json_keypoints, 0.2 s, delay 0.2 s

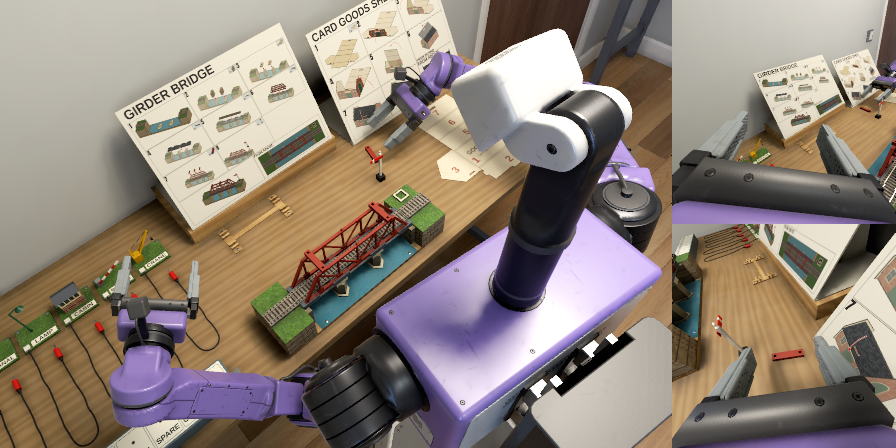R 648 -208 68, 11 82 -56, 99 -14 0, 80. L 429 382 282, 90 -43 -9, -43 -83 -36, 94. Base. Camera -117 315 964, 53 -25 -81, -53 -84 -9
{"right": {"points": [634.1, -305.8, 135.7, 598.5, -200.7, 68.1, 697.3, -214.4, 68.3]}, "left": {"points": [320.8, 433.7, 293.4, 404.1, 335.3, 261.5, 453.3, 429.6, 302.7]}, "base": [0.0, 0.0, 0.000]}

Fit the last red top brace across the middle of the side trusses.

{"right": {"points": [635.7, -301.0, 129.0, 600.3, -196.1, 60.9, 699.0, -210.2, 60.9]}, "left": {"points": [320.1, 433.9, 293.5, 403.4, 335.4, 261.8, 452.5, 429.7, 302.9]}}
